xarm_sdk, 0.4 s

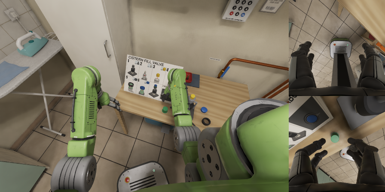R 473 -311 127, -1 -1 -100, -92 -40 1, 56, tips 19 -36 147, 18 36 147, -18 36 147, -18 -36 147. L 451 90 266, 0 0 -100, 0 -100 0, 126, tips 18 74 147, 18 -74 147, -18 -74 147, -18 74 147. Base. Camera 102 -21 842, 54 -16 -82, -29 -96 0
right.set_servo_cartesian([473.5, -311.2, 127.1, 179.3, 0.0, -66.3])
right.set_gripper_position(376)
right.move_thumb(18.6, -36.1, 146.8)
right.move_index(18.4, 35.6, 146.6)
right.move_middle(-18.4, 35.8, 146.7)
right.move_ring(-18.4, -35.6, 146.6)
left.set_servo_cartesian([450.8, 89.8, 266.1, -179.9, 0.1, 0.0])
left.set_gripper_position(850)
left.move_thumb(18.4, 74.0, 146.6)
left.move_index(18.4, -74.1, 146.5)
left.move_middle(-18.4, -74.1, 146.5)
left.move_ring(-18.4, 74.1, 146.5)
base.move(0.0, 0.0, 0.0)

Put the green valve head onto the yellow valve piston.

right.set_servo_cartesian([479.1, -296.6, 68.4, 179.9, -0.1, -61.9])
right.set_gripper_position(377)
right.move_thumb(18.6, -36.2, 146.8)
right.move_index(18.4, 36.6, 146.6)
right.move_middle(-18.4, 35.9, 146.9)
right.move_ring(-18.4, -35.7, 146.6)
left.set_servo_cartesian([450.5, 89.8, 266.2, -179.9, 0.2, 0.0])
base.move(-0.2, 0.1, 0.0)
